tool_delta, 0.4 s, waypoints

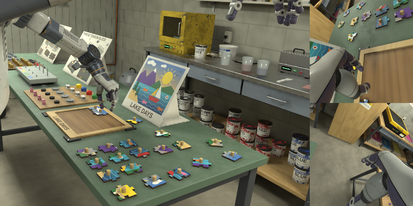R 205 9 628, 0 100 0, 97 0 26, 96, tips 15 -12 123, 21 106 124, 4 106 125, -13 107 122, -28 104 102. L -166 414 1181, 0 100 0, -89 0 45, 18, tips 15 -24 124, 15 -70 126, 6 -44 71, -10 -42 64, -22 -40 58. Camera 478, 2 31 95, 100 -7 0

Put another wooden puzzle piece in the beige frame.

R500500500 L595382499500500546501t500500500i500499500m500500503r500501501l500500501
